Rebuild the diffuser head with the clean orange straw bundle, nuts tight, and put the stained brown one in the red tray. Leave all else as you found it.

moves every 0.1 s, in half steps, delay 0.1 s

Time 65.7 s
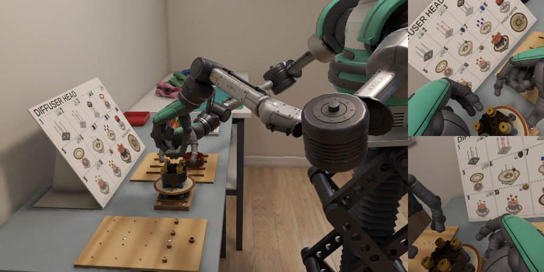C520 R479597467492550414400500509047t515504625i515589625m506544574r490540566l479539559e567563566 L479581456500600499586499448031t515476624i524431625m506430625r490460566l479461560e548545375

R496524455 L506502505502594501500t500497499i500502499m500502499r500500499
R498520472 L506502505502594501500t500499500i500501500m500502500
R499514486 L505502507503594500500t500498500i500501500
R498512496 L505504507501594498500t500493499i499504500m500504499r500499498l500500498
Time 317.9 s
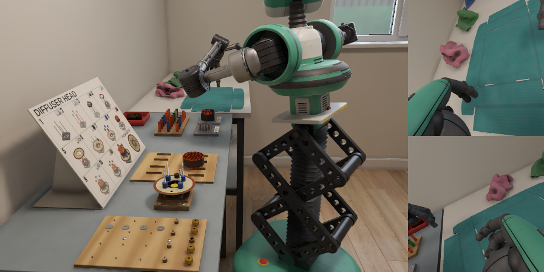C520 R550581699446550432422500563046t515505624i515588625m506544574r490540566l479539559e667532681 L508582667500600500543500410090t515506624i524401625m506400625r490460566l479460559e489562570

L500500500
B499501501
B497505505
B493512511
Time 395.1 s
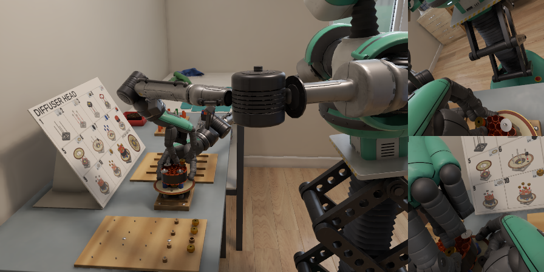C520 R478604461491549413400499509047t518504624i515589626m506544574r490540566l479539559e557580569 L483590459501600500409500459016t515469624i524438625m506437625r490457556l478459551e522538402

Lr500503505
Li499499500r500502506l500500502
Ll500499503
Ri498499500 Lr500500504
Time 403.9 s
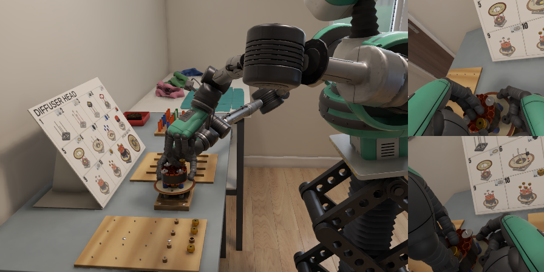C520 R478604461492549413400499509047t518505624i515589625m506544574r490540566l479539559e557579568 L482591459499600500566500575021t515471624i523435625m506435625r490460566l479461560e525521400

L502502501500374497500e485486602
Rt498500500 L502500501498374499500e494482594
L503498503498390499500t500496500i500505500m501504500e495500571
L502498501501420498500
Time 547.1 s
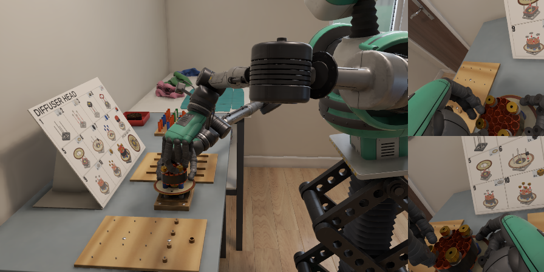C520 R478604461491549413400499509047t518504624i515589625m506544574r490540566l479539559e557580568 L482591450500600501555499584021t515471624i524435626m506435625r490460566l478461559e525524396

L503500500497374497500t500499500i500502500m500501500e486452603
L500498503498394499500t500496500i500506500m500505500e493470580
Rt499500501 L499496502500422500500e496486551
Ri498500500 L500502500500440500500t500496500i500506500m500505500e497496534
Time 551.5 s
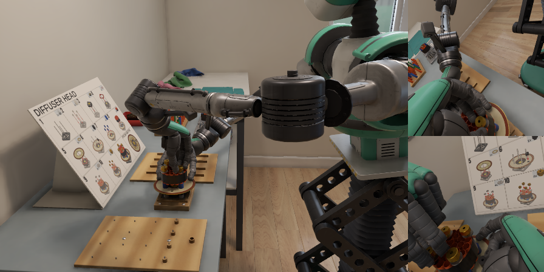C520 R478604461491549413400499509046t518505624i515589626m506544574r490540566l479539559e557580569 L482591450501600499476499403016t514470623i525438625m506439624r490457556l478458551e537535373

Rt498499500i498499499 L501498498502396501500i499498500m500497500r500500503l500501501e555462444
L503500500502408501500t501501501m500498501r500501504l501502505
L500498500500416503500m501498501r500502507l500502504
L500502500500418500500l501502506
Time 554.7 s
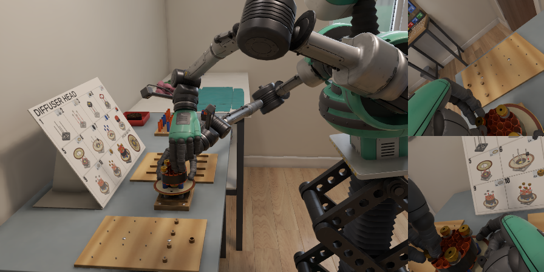C520 R478604461492549413400499509046t518505624i515589625m506544574r490540566l479539559e557580568 L482591450500600500526500596008t515465624i523441624m506444624r491460558l479460552e528506407

L497498497500628500500e529510388
L497498497500628500500t500486495r499499499l500499499e536530373
L497498497503628500500e546546371
L498496499503626500500e555556376
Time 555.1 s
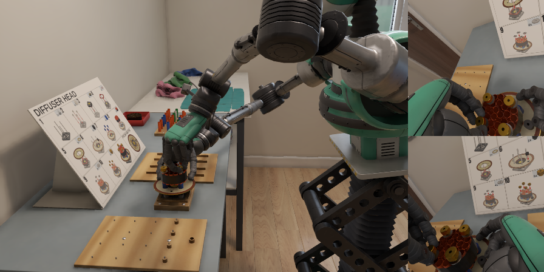C520 R478604461492549413400499509046t518505624i515589625m506544574r490540566l479539559e557579568 L482591449501600500592499540007t515465624i523441624m506444624r490459556l478459551e536510384

L498496499502618501500t500487496r500498499
L497496497502608504500
L497498500503598503500t499489496i499507498m500503498
L497498500503588503500e523514472
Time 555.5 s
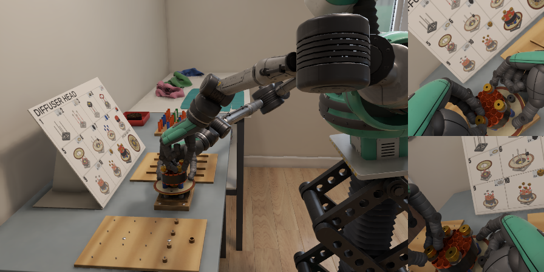C520 R478604461492549413400499509046t518505624i515589625m506544574r490540566l479539559e557580568 L482591449502600499596498471007t515463624i523439625m506443624r490457556l478458551e543517370

L496496502503582503500
Re502500501 L496496502503578503500e502542486
Ri499499500 L497498503502578501500e491568492
L499500502502582501500e482576503
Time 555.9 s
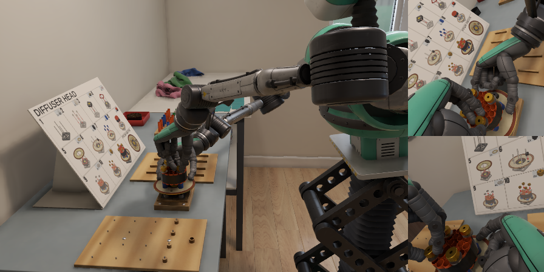C520 R478604461491549413400499509046t518505624i515589625m506544574r490540566l479539559e557580568 L482591449501600499557499418007t514464623i523440625m506443624r490457555l478458551e545526366

L499500502500588500500
L499500502501602498500
L500498503501614498500
L500500503501622498500e436516585
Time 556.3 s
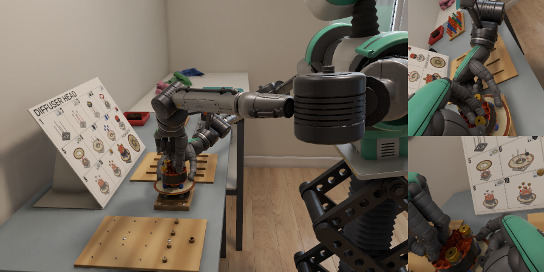C520 R478604461491549414400499509046t518505624i515589625m506544574r490540566l479539559e557580568 L481591449501600499494499400007t514464623i523440625m506443624r490457555l478458551e537535373

L500500503500626500500
L500500503500626500500
Rt499500501 L500500503500614500500t501492498i499505499m500502500e455498603
Ri498500500 L502498501497568500500t500498500i500501500m500501500
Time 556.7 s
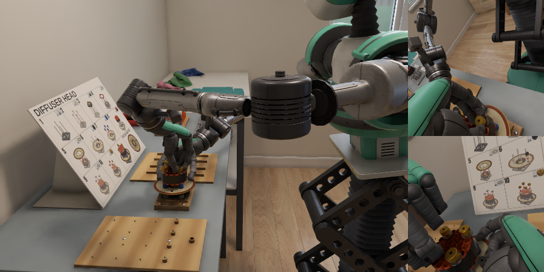C520 R478604461491549413400499509046t517505624i515588626m506544574r490540566l479539559e557580568 L481591450500600501426501432007t514464623i523440625m506443624r490457555l478458551e527537388

L502498501496512502500t500501500i500499500m500499500
L500500497496450502500i500498500m500498500
Rt498500499 L500500497497408500500t500501499i500497500m500497500e536498417
L498500496500384500500t500501499i500497500m500496500
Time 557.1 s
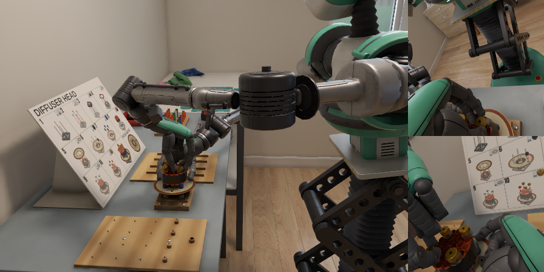C520 R478604461492549413400499509046t518505625i515589626m506544574r490540566l479539559e557580568 L481591450500600500422500437011t514466624i524439625m506442624r490457555l478458551e528537388

L500498497500376500500t500502500e561488397
Ri498500499 L500498497500376500500i500500499
L501498498502382501500t500502500i500501500m500498500r500501502l500501501e564472424
L501498498502394501500t501502500i500499500m500498501r500502504l500502504
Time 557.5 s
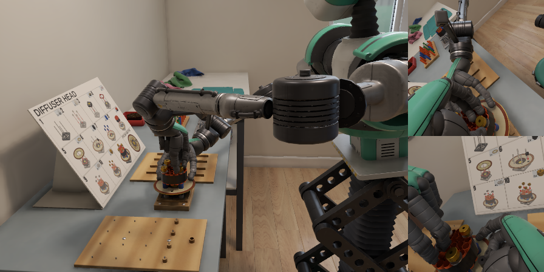C520 R478604461491549413400499509046t518505624i515589626m506544574r490540566l479539559e557580569 L481591449501600499486499401015t513468624i524437625m506439624r490457555l478458551e537535373

L500498500502408501500t501502501m500497502r500502507l501502506e541460464
L502502501500416500500t501502501r500500505l500500504
L500498500499418502500r500501503l500500502
L502500501500418500500i500499501m501499500r500500502l500500502e505492497
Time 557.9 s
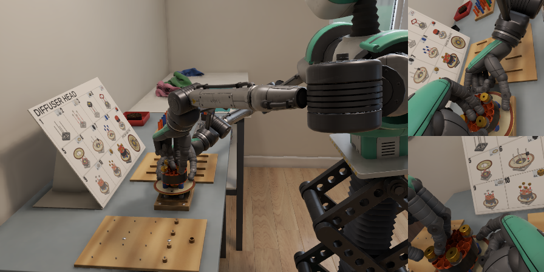C520 R478604461492549413400499509047t517505624i515589625m506544574r490540566l479539559e557579568 L482591449501600499559499419020t514471624i524436625m506436626r490459562l478460556e546526365

L500498500500418500500r500500502
L498500499500410500500r500500502
Ri498499501 L497500500499402502500r500500502l500500502
L499502502499392502500
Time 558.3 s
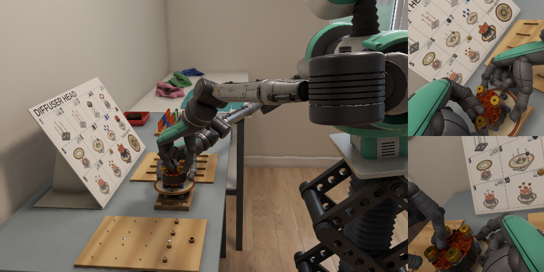C520 R478604461492549413400499509047t518505624i515589625m506544574r490540566l479539559e557579568 L482591449501600500595499468021t514471624i524435626m507435625r490459564l478460558e543526368

L499500502497382500500e436490579
Ri499499500 L497500500497376500500r500501501l501501501
L499502502497374500500e438494602
L502502501498374499500
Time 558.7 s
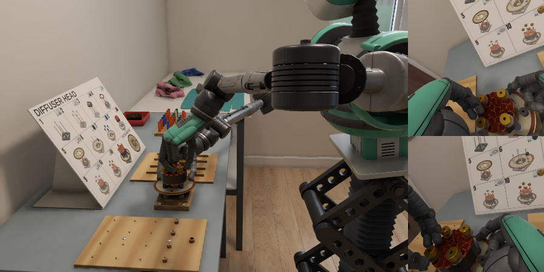C520 R478604461491549413400499509046t518505624i515589626m506544574r490540566l479539559e557580568 L482591449500600501587500549021t514471625i524435626m507435625r490460566l479461559e530525385

Rt499500500 L502500501498374499500e458490606
L503502500497374497500e474458606
Ri498500499 L500500500498374499500e485446605
L499498502498390499500t501494500i500506500m500505500e493468580
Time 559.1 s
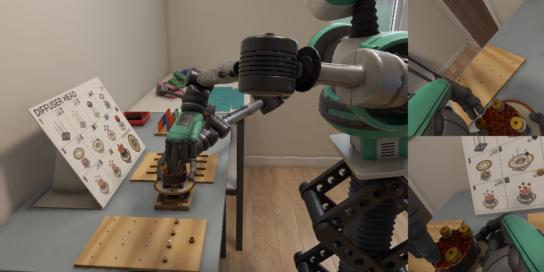C520 R478604461491549413400499509047t518505624i515589626m506544574r490540566l479539559e557580568 L482591449500600500517500598021t514471625i524435626m507435625r490460566l479461560e524519405

L499496502500416500500e495482559
L501500498498438499500i500507500m500505500e497494537
Re500500500 L501500498501446498500t500497499i500502499m500500499e505474541
L501502498501450498500t501493497i500502498m499501498r500500498l500499498e515448563
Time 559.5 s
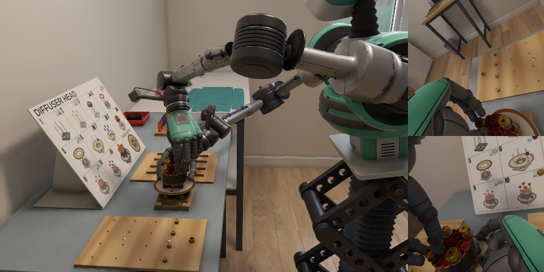C520 R478604461492549413400499509047t518505624i515589625m506544574r490540566l479539559e557580568 L482591450500600499460501592012t515468625i524441626m507440625r490460566l479461560e524515415

L498498499500464500500t502487496i499503498m499503498r500500497l501500497e518452557
Ri498500500 Lt502486495i499504498m499505498
Li499505499m500504499r500500497l501500497
Lt503487496i499506498m500503499r500500497
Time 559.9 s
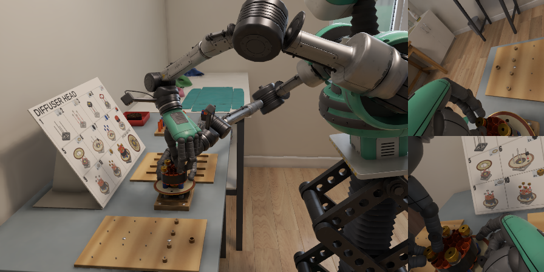C520 R478604461492549413400499509047t518505624i515589625m506544574r490540566l479539559e557580568 L482591450500600500442501582009t514466624i523441625m506442623r490460563l479461557e526510423

L500500497500504500500l500500497
L501500496500540500500r500500497l500500498e496506471
L501500496501588498500l500500498e495508444
Rt499501500 L498498496501618498500r500499497l500499498
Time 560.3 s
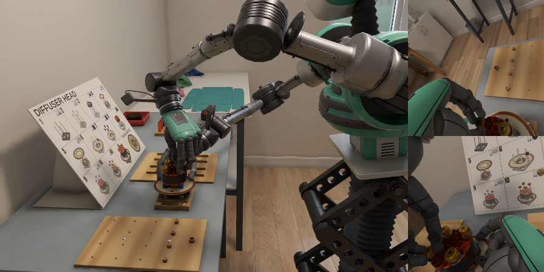C520 R478604461492549413400499509047t518505624i515589625m506544574r490540566l479539559e557580568 L482591450500600500457500590008t514466624i523442624m506444623r491460560l479461554e525510418

Ri497500500 L498498496500628500500m500501500
L498498496500630500500e522472424
L497498497500628500500r499499499l500499499e525488406
Ri498499500 L497498497501628498500e527510387
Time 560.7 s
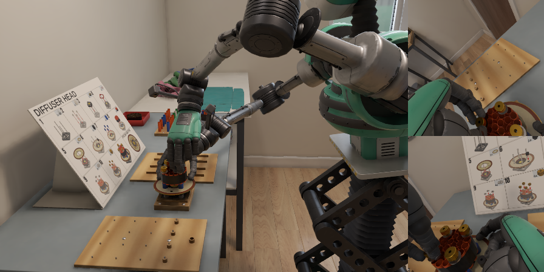C520 R478604461492549413400499509046t518505624i515589625m506544574r490540566l479539559e557580568 L482591449501600500543500590008t515466624i523442624m506444623r491459558l479460552e529506403

L498498499501628498500e535524378
L500498497502628501500t500487496r500499499l500499499e546534374
L500498500502628501500e553554375
Rt498500500 L498498499502620501500
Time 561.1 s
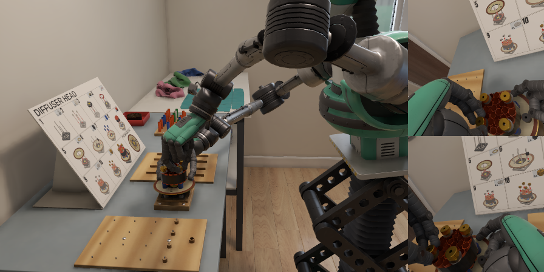C520 R478604461492549413400499509046t519505624i515589625m506544574r490540566l479539559e557580568 L482591449501600500594499535008t516465624i524442625m506444623r490459557l478459552e535510385

L498498499502612501500i499508498m500503499r500499499
L498498499503602503500
L498498499503590503500
Ri498499500 L497498500503582503500
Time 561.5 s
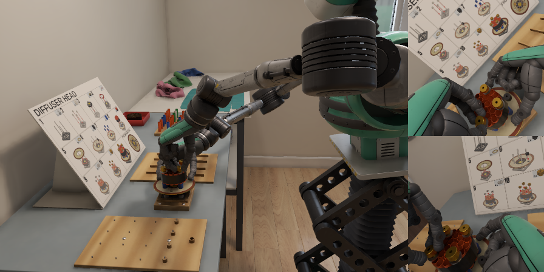C520 R478604461491549413400499509046t518505624i515589625m506544574r490540566l479539559e557580568 L482591449502600499591498458007t515464624i524441625m506444624r490458556l478458551e544518369

L499498502502580504500e502532488
Rt498499500 L499498502502580501500e495560490
L499498502502582501500e483574501
L499500502503586500500
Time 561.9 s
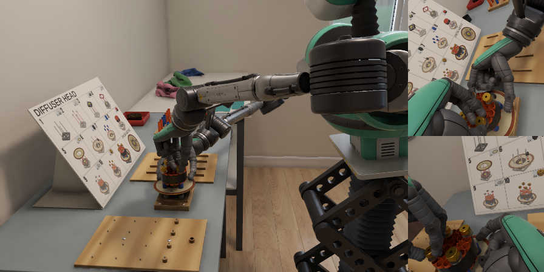C520 R478604461491549413400499509046t518505624i515589626m506544574r490540566l479539559e557580568 L482591449501600499547499412007t514464624i524441625m506443624r490457556l478458551e544529366

L499500502502598501500
Ri499499500 L499500502500612500500
L500500503500620500500
L500500503500624500500e433510598
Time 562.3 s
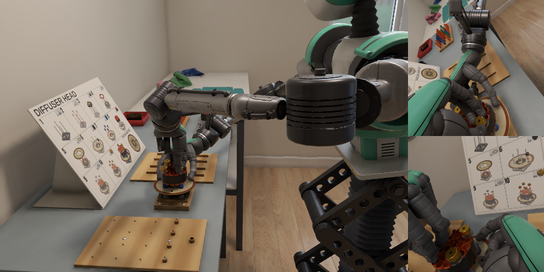C520 R478604461491549413400499509047t518505624i515589626m506544574r490540566l479539559e557580568 L481591449500600499488499401007t514464624i524441625m506443624r490457556l478458551e538535372

Rt498500500 L500500503500626500500
Ri498500500 L500498503500620500500t501491498i498506498m500502499e450496609
L500498500498578499500t500497499i499502499m500501499
L500498500497524500500t500500499i500499500m500499500
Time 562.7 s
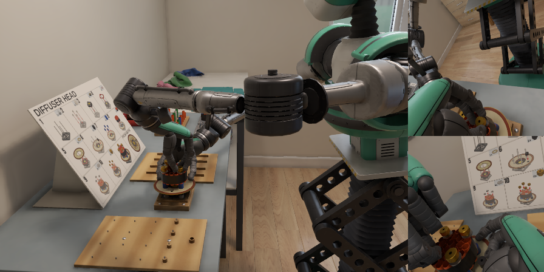C520 R478604461491549413400499509047t518504624i515588626m506544574r490540566l479539559e557580568 L482591450500600501416501446007t514465624i524442625m506444624r490457556l478458551e525537393

Rt498501500 L500500497496460502500t500501499i501499500m500498500
L500500497497414503500i500498500m500497500
L500500494499386502500t500501500i500497500m500497500e550494398
Rt499501500i498500499 L498500496500376500500t500503500i500496500m500496500
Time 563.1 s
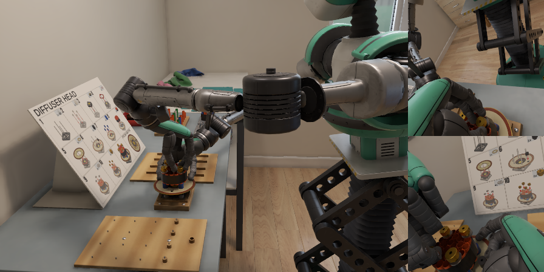C520 R478604461491549413400499509046t517505624i515589626m506544574r490540566l479539559e557580568 L482591450500600499433499426012t514467623i524440625m506441624r490457556l478458551e530537384

L500498497502376501500e564484405
L501500498502380501500i500497500m500497501r500500503l500501503
Ri498500500 L500498500502392501500t501502501m500497501r500501504e555464441
L500496500502406501500r500502507l501502506
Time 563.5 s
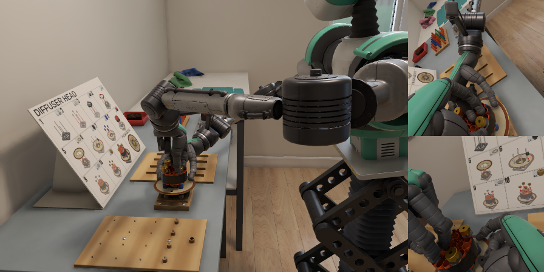C520 R478604461492549413400499509046t518505624i515589625m506544574r490540566l479539559e557580568 L482591449501600499513499401018t514470624i524436625m506438624r490458557l478459552e542532368

L500498500502414501500l500501504
L502500501502418501500r500500504l500500503
L500500500500418500500r500500502l500500502
L500500500500418500500r500500502e497496503
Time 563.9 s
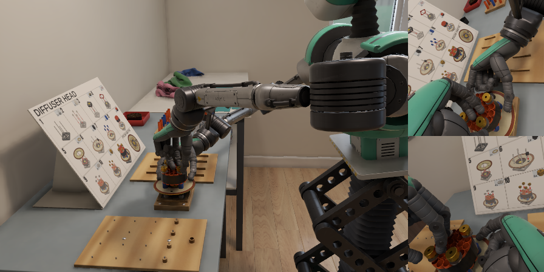C520 R478604461491549413400499509046t518505624i515589625m506544574r490540566l479539559e557580568 L482591449500600500568500426021t515471625i524435625m506436625r490459563l478460557e546527365

Rt499500500 L500500500500412500500m501499501
Ri498499500 L498500499500404500500r500500502l500500501
L497500500500394500500e452486554
L497500500497384500500
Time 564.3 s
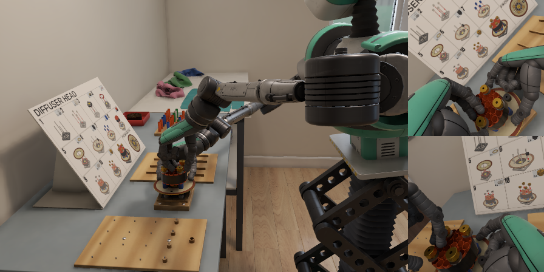C520 R478604461491549413400499509046t518505624i515589625m506544574r490540566l479539559e557580568 L482591449501600500598499482021t515471625i524435625m507435626r490459565l478460558e541526370

L499500502497378500500
L499502502497374500500l501501501e435498602
L499502502498374499500
L502502501497374497500e454496608
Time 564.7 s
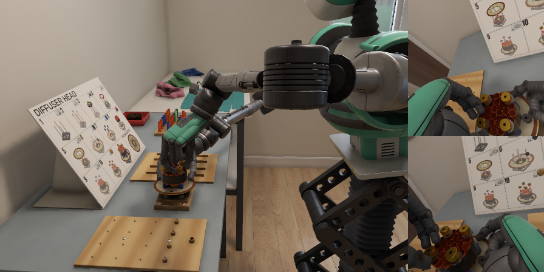C520 R478604461491549413400499509046t518505624i515589625m506544574r490540566l479539559e557580568 L482591449500600501584500554021t515471625i524435625m507435626r490459566l478460559e531525383

Rt499499500 L504502501497374497500e469464608
L503500500497374497500e484442606
L500498500498384499500t500495500i499504500m500505500e489462590
L499498502500410500500t500494500i499505500m500506500e495480561
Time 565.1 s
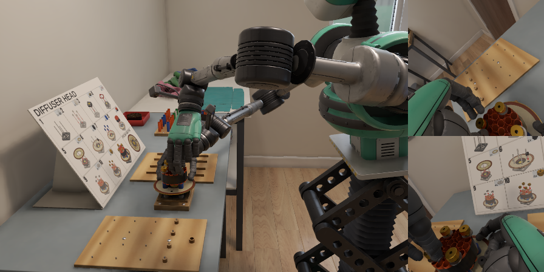C520 R478604461491549413400499509046t518505624i515589625m506544574r490540566l479539559e557580568 L482591449500600500511500599021t515471625i524435625m507435626r490459566l479461560e524520404

L500498500500434500500i500505500m500506500e496494539
L500498500500446500500t500498500i500501500m499501500e501480540
L501502498500448497500t501494498i500501499m499502498r500500499l500500499e515452563
Rt499500500 L498498499500460500500t502489496i499503498m499503497r500500497l500500498e518448560
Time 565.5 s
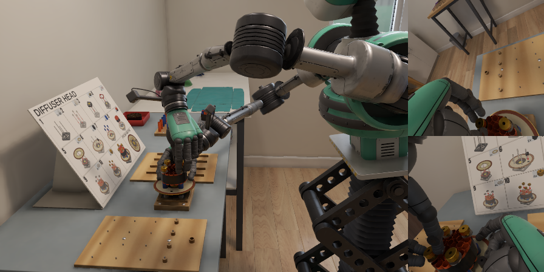C520 R478604461491549413400499509047t518504624i515589625m506544574r490540566l479539559e557580568 L482591450500600499454500589013t514468625i524440625m506440626r490459566l479461560e524513419

Rt498500500 L496498499502480501500t502485495i499505498m500506497l501500497
Lr500500497
L501500496501500498500i499505499r500500497l501499497
Rt497501500
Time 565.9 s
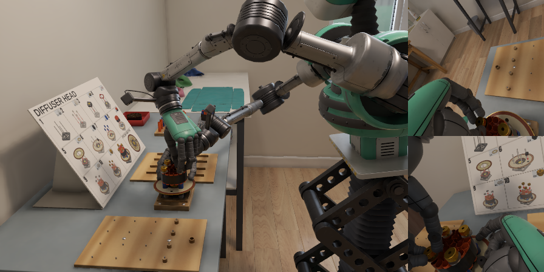C520 R478604461492549413400499509047t518504624i515589626m506544574r490540566l479539559e557580568 L482591450500600500442500582008t513465624i523441624m506443624r490459563l479461557e525510422

Rt496501500 L500500497500502500500r500500497l500500498
L500500497498538499500t503487496r500500497l500500498e500500482
L500500494500586497500l500500498e497506451
Rt495501500 L498498496501616498500r499499497l500499498
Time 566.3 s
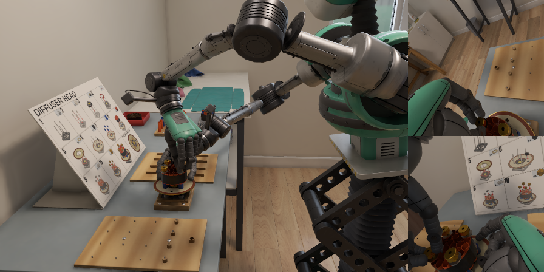C520 R478604461492549413400499509047t517504624i515589625m506544574r490540566l479539559e557580568 L482591450500600499456501590008t514466624i523442625m506444623r491459559l479460554e525510418

L498498496502626501500
L498498496500628500500e521474426
Ri498500499 L498498496498628499500r500499498l500499499
Rt496500499 L497498497501628498500e528506390
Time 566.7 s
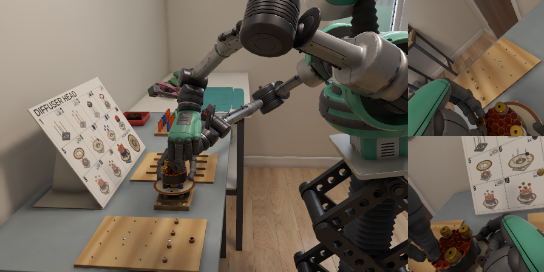C520 R478604461492549413400499509046t517505625i515589625m506544574r490540566l479539559e557579568 L482591449500600500541500591008t515466624i523442625m506445623r490459557l479460552e529505404

L497498497501628498500e534526377
Ri499499500 L497498497502628501500e543540371
Rt497500500 L498498499502628501500e553556372
Rt497500500 L498496499502620501500
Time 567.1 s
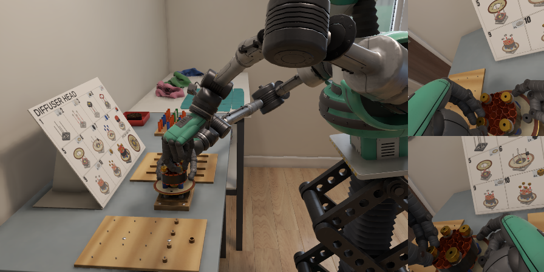C520 R478604461492549413400500509047t517505624i514590625m506544574r490540566l479539559e557579568 L482591449501600500593499536008t515466624i523441625m506445623r490458556l478459551e535509385

L498498499502610501500t499487496i499507498r500499500l500499499
L497496500503602503500
Rt498500501i499499501 L497498500503592503500e527514468
L497496500503584503500
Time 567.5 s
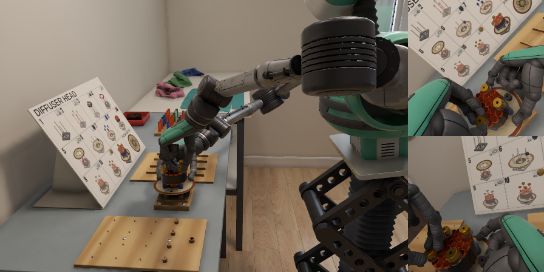C520 R478604461492549413400499509047t517504624i515589625m506544574r490540566l479539559e557580568 L482591449502600499588498452007t515464624i523440625m506444623r490457556l478458551e545518368

L497496503503578503500e504536483
Rt498500500 L497498503502580501500t499490496m500503499e493566489
L499498502502582501500t498491497i499506498m500502500e486574498
L500500500502586501500t498492498
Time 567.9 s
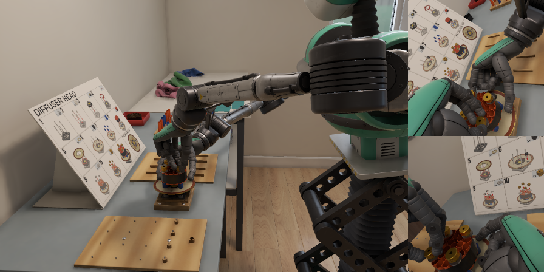C520 R478604461491549413400499509046t517505625i515589626m506544574r490540566l479539559e557580569 L482591449501600499555499416007t515464624i523440625m506444624r490457556l478458551e545525366

Rt498500499 L499498502502596501500t498492498i500505498m500501500
L500500503500610500500t500492498i499507498
Ri499500499 L500500503501620498500i499509497m500502499
L502502501501624498500t501491497e436514595
